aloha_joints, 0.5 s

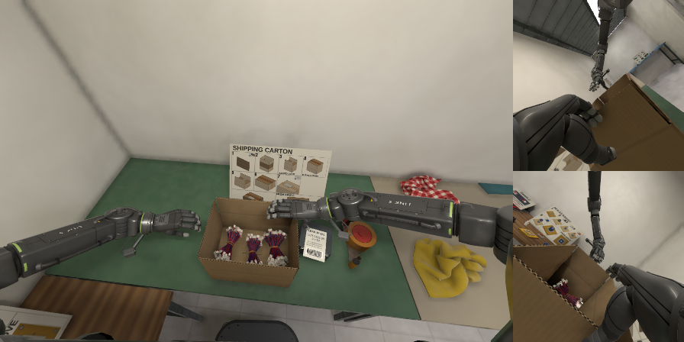R joints 66 53 -106 100 -24 27 76, 414 -88 1012, 2 44 -90, 6 90 44, 81, tips 12 -31 89, 18 110 89, 3 110 91, -11 111 88, -26 105 69. L joints 34 66 -75 90 -16 49 57, 393 212 989, 10 -57 -81, -14 80 -58, 43, tips 13 -10 105, 17 -66 105, 3 -65 106, -10 -66 102, -23 -68 92. Torso joints 917. Base. Camera 130 2 1586, 66 1 -75, 2 -100 0
[0.598, 1.152, -1.312, 1.566, -0.287, 0.856, 1.000, 0.53, 0.013, -0.010, 0.105, 0.017, -0.066, 0.105, 0.003, -0.065, 0.106, -0.010, -0.066, 0.102, -0.023, -0.068, 0.092, 1.156, 0.929, -1.849, 1.749, -0.411, 0.478, 1.322, 1.00, 0.012, -0.031, 0.089, 0.018, 0.110, 0.089, 0.003, 0.110, 0.091, -0.011, 0.111, 0.088, -0.026, 0.105, 0.069, 0.917, 0.000, 0.000, 0.000]

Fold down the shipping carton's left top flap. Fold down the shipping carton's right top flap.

[0.603, 1.114, -1.329, 1.652, -0.319, 0.734, 1.035, 0.31, 0.013, -0.018, 0.105, 0.017, -0.056, 0.105, 0.003, -0.053, 0.106, -0.010, -0.057, 0.102, -0.023, -0.058, 0.092, 1.167, 0.868, -1.864, 1.753, -0.418, 0.418, 1.354, 1.00, 0.012, -0.030, 0.090, 0.018, 0.110, 0.089, 0.003, 0.110, 0.091, -0.010, 0.111, 0.087, -0.026, 0.105, 0.070, 0.917, 0.000, 0.000, 0.000]
